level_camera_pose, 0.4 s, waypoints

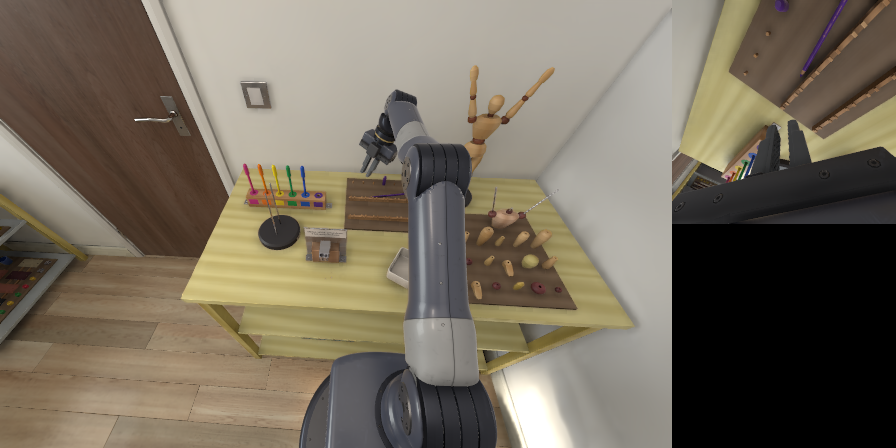R 102 526 671, -32 95 -2, 74 24 -63, 13. Base. Head 4 50. Camera 662, 0 77 64, 100 0 0
R525632418468595498574524437013 B500500500 E500500

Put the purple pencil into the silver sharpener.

R543645421471595491519496402013 B500501500 E500499
